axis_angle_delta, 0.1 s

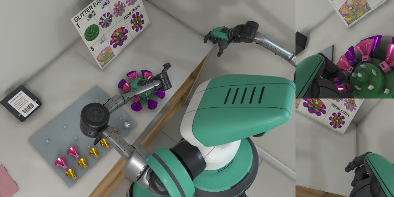R 388 -331 1032, -1 -1 -100, 100 -1 -1, 52, tips 15 1 125, 15 92 126, 6 43 74, -10 40 66, -22 39 59. L 456 21 857, -3 6 -100, -87 -50 0, 2, tips 16 -36 124, 17 -59 126, 7 -45 63, -10 -43 56, -22 -41 51. Camera 27 384 1938, 31 -32 -89, -59 -80 8

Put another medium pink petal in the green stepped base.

right position: 0.0 0.0 0.0; thumb: 0.1 0.0 -0.1; index: 0.0 0.0 0.0; middle: 0.0 0.0 0.0; ring: 0.0 0.0 0.1; little: 0.0 0.0 0.0
left position: -0.1 -0.1 -0.8; rotation: -0.88 -0.48 0.00 0.5; gripper: 0.0; thumb: 0.1 -1.0 -0.3; index: 0.1 1.1 -0.4; middle: 0.0 0.0 0.1; ring: 0.0 0.0 0.0; little: 0.0 0.0 0.0
